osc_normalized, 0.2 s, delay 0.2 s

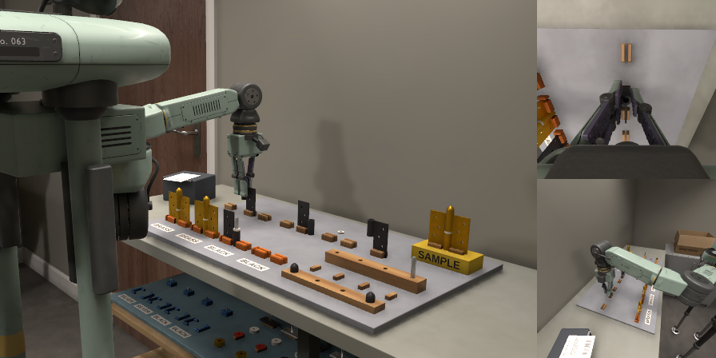R 783 226 84, 0 0 -100, 99 -10 0, 14. Base. Camera -294 -798 425, 74 64 -21, 66 -75 2

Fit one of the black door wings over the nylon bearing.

[-0.002, -0.002, 0.066, 0.000, 0.000, 0.000, 1.00, 0.000, 0.000, 0.000]
